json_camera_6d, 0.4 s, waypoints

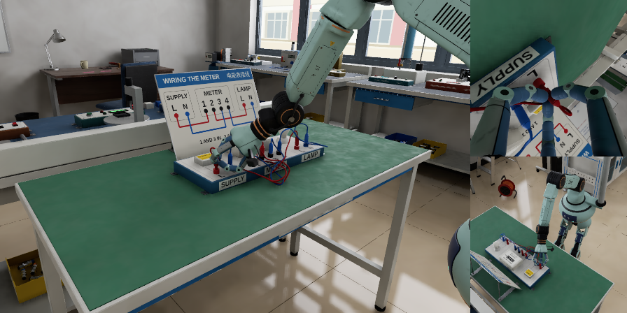R -52 17 964, -74 55 39, -64 -76 -14, 9, tips 0 -10 130, 12 6 133, -13 6 133. Base. Camera 423, 2 -94 -35
{"arm": {"position": [-0.052, 0.017, 0.964], "rotation": [-0.223, 0.354, -0.909, -0.636, -0.759, -0.140], "gripper": 0.009, "thumb": [0.000, -0.010, 0.130], "index": [0.012, 0.006, 0.133], "middle": [-0.013, 0.006, 0.133]}, "base": [0.000, 0.000, 0.000]}

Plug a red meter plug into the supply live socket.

{"arm": {"position": [-0.052, 0.018, 0.964], "rotation": [-0.225, 0.344, -0.912, -0.632, -0.764, -0.132], "gripper": 0.000, "thumb": [0.000, -0.008, 0.130], "index": [0.004, 0.002, 0.128], "middle": [-0.004, 0.002, 0.128]}, "base": [0.001, 0.000, 0.000]}
